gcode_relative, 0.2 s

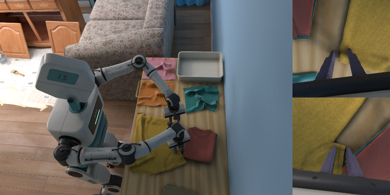R 587 -14 21, 0 0 -100, 88 47 0, 28. L 548 179 22, 0 0 -100, -94 -34 0, 36. Base. Camera 656 -701 1493, -18 58 -79, 98 14 -11

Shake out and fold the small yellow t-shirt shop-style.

T1 G91 G1 X0.0 Y0.0 Z-1.7
T2 G91 G1 X0.0 Y-0.1 Z-3.3
